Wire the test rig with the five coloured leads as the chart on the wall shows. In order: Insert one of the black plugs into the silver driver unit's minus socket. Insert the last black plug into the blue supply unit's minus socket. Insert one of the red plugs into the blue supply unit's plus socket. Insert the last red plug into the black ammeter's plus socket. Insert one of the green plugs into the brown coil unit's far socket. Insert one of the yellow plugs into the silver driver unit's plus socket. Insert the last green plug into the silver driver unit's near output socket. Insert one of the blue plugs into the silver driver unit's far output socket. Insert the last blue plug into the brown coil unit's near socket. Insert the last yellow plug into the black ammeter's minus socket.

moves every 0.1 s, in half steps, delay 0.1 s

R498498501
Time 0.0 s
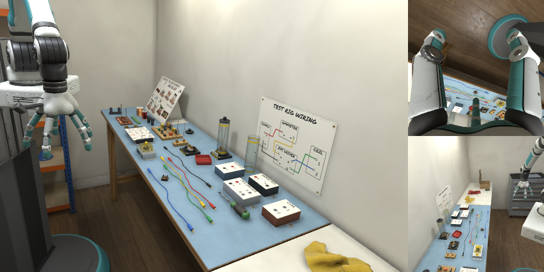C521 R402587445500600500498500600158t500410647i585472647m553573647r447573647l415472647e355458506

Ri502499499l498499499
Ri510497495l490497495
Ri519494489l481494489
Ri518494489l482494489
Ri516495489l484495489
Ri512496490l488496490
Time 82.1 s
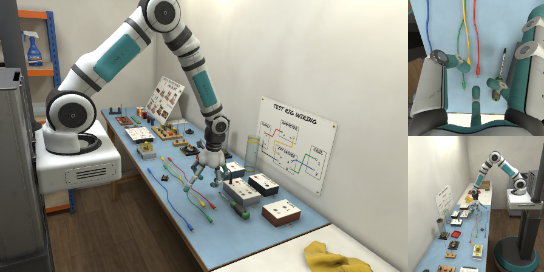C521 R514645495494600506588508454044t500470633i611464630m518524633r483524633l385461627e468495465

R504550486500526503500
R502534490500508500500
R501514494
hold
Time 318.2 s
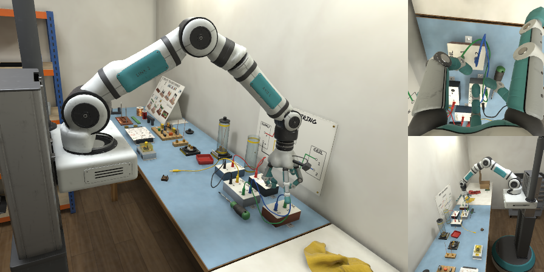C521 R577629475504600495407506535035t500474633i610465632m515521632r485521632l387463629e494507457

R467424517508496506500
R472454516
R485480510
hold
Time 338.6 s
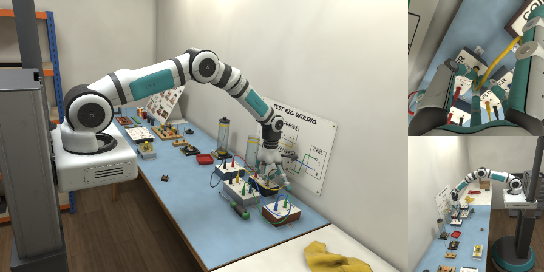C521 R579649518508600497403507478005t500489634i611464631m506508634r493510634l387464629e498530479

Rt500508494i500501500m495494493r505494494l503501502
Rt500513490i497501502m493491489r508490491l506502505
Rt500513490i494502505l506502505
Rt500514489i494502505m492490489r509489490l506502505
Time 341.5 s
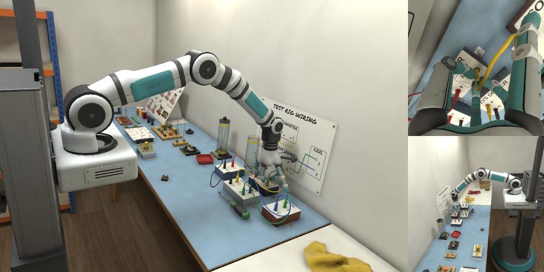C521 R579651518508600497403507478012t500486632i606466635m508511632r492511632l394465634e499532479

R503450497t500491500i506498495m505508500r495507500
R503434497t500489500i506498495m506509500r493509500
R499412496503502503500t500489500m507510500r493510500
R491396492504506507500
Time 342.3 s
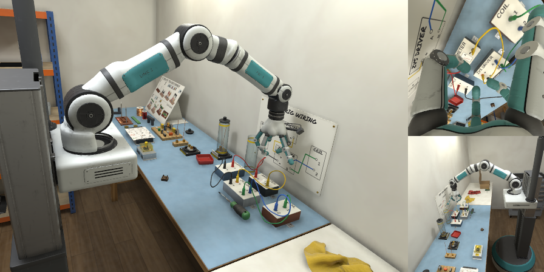C521 R575615516501600500401501484043t500470633i611464631m517524633r483524632l387464630e492513474

R489476493
R497492497
hold
hold
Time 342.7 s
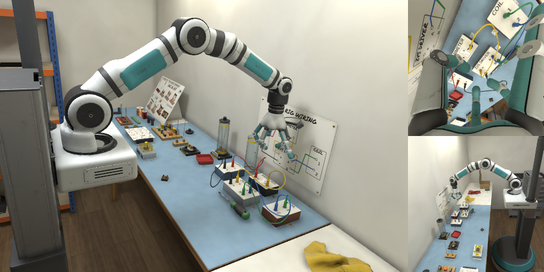C521 R574611515500600500401500485044t500470633i613463629m518525633r483524632l387464630e490509472

hold
hold
R497500497
hold
R497498497
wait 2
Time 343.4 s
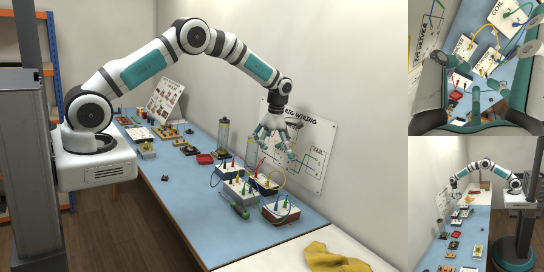C521 R573611515500600500401500485044t500470633i613463629m518525633r483524632l387464630e490509472

hold
R472498485
R439496470
R413492458
R399492451
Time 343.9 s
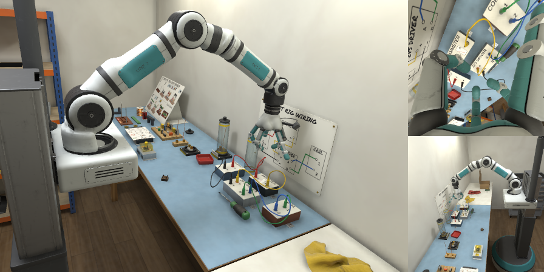C521 R567611512500600500401500485044t500470633i613463629m518524633r483524632l387464630e485503470

R392494449
R391494448
R391494448
R391494448
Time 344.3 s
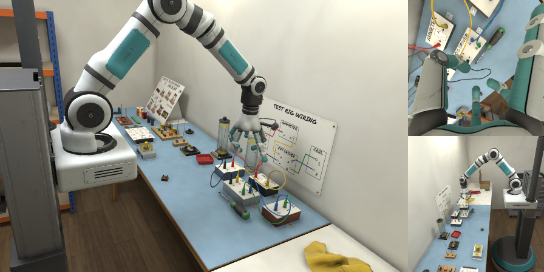C521 R544610501500600500401500485044t500470633i613463629m518525633r483524632l387464630e470487463

R391496448
R397496448
R420496460
R449496473
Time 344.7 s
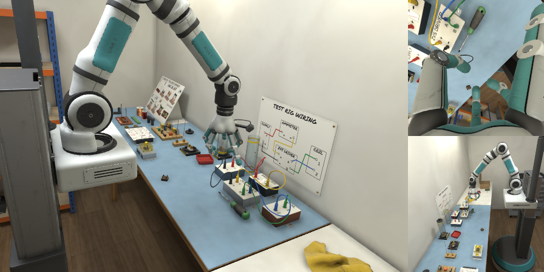C521 R521609490500600500401500485044t500470633i613463629m518525633r483524632l387464630e454477455

R476498486
hold
R500500497500500500500
hold
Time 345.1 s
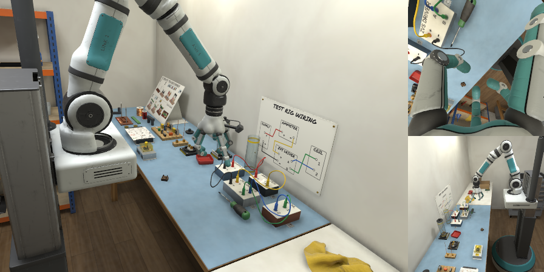C521 R513609487500600500401500485044t500470633i613463629m518525633r483525632l387464630e449475452

hold
R499498498
hold
hold
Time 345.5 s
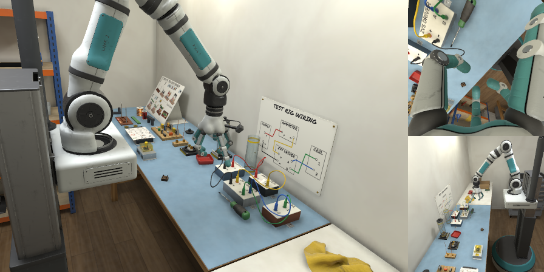C521 R514609487500600500401500485044t500470633i613463629m518525633r483525632l387464630e449475452

hold
hold
hold
hold
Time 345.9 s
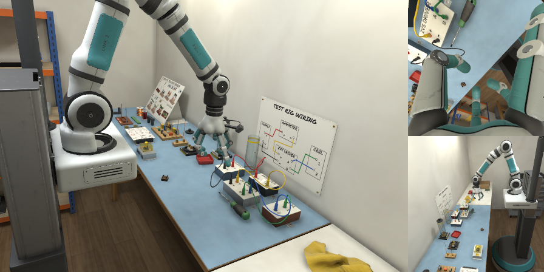C521 R514609487500600500401500485044t500470633i613463629m518525633r483525632l387464630e449475452

done
